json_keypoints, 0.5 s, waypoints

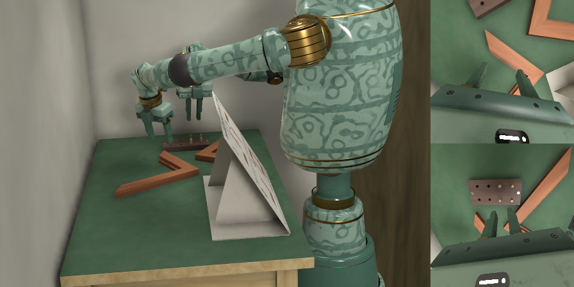R 491 -179 118, 11 -5 -99, -83 -56 -6, 22. L 539 -5 98, -6 -22 -97, -95 30 -1, 63. Base. Camera -268 1816 765, 31 -89 -33, -95 -31 -5
{"right": {"points": [478.0, -172.1, 236.9, 508.2, -166.7, 119.0, 473.3, -190.4, 116.5]}, "left": {"points": [545.9, 20.8, 214.8, 499.1, 6.9, 97.5, 578.6, -17.9, 98.3]}, "base": [0.0, 0.0, 0.000]}

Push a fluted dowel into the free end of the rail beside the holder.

{"right": {"points": [449.7, -173.7, 207.8, 503.5, -165.7, 98.8, 483.2, -202.4, 94.2]}, "left": {"points": [545.5, 20.7, 215.3, 498.8, 6.9, 98.0, 578.4, -17.9, 98.8]}}
